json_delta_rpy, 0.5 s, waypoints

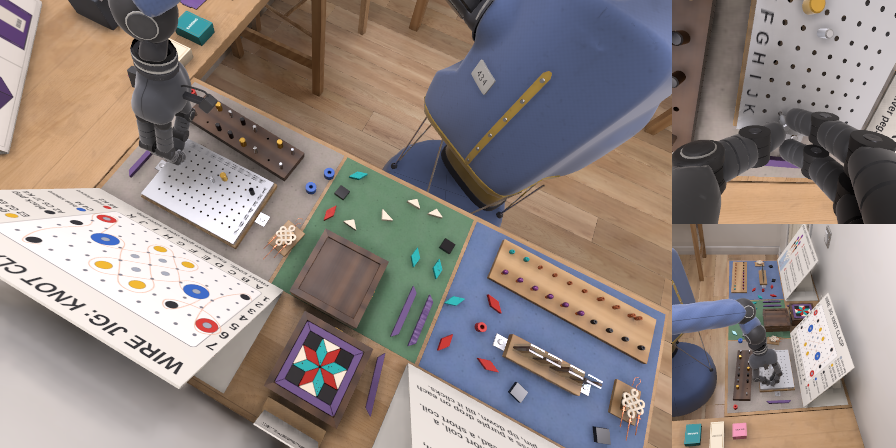R 815 -193 57, 25 3 -97, 71 67 20, 0, tips 0 -10 177, 15 11 179, -15 7 178. Base. Camera 757 255 634, -22 -26 -94, -86 50 6

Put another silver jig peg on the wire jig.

{"arm": {"position": {"x": -0.7, "y": 1.0, "z": -3.8}, "thumb": {"thumb_x": 0.0, "thumb_y": 3.0, "thumb_z": -1.3}, "index": {"index_x": 0.0, "index_y": -4.4, "index_z": -1.6}, "middle": {"middle_x": 0.0, "middle_y": 0.6, "middle_z": -0.1}}}
